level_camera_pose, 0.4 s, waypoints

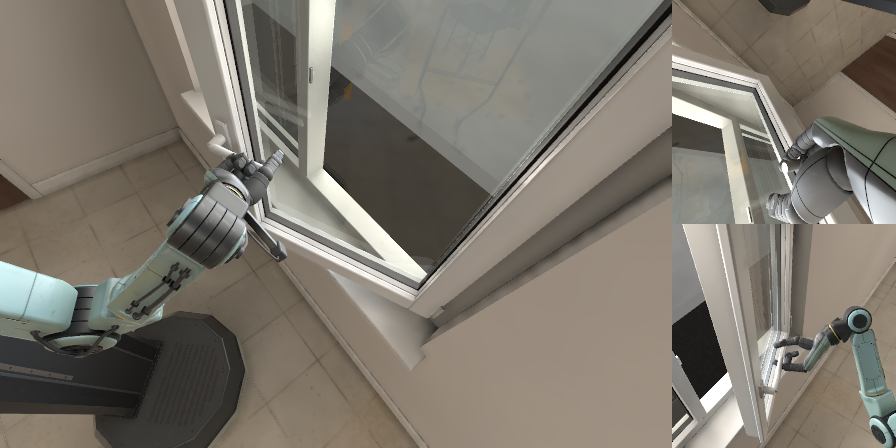R -91 453 414, 44 10 89, -66 70 25, 18, tips 20 32 148, 23 86 151, 7 52 89, -13 48 80. Camera 1687, 7 85 53, 100 -9 0
R477613354544510589434570525018t500500500i500500500m500500500r500500500

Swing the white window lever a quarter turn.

R483610365554509584436569534002i502464489r500500499
